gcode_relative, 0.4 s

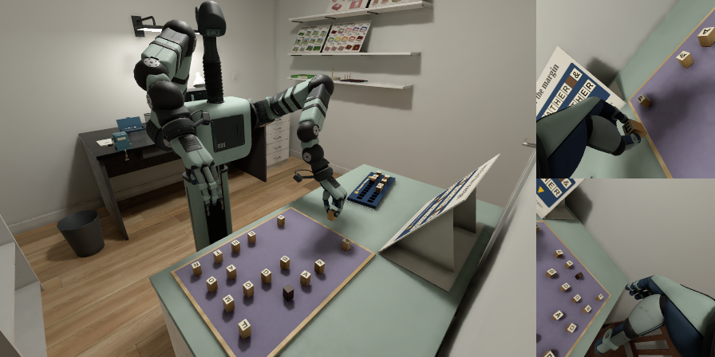R 483 -293 302, 0 0 -100, 100 0 0, 81, tips 13 -10 103, 18 89 104, 3 90 105, -11 90 102. L 551 107 94, 1 1 -100, -99 -11 -1, 6, tips 12 -26 104, 14 -53 105, 5 -37 54, -8 -35 48. Base. Camera 924 -498 561, -67 59 -45, 66 75 -1

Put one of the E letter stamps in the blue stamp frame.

T1 G91 G1 X-0.1 Y0.7 Z0.2
T2 G91 G1 X-4.8 Y98.3 Z-0.4 A0.1 B0.4 C1.2 S0.0
T2 M100 (thumb) 0.6 0.0 1.0
T2 M100 (ring) 0.0 -0.9 -0.9
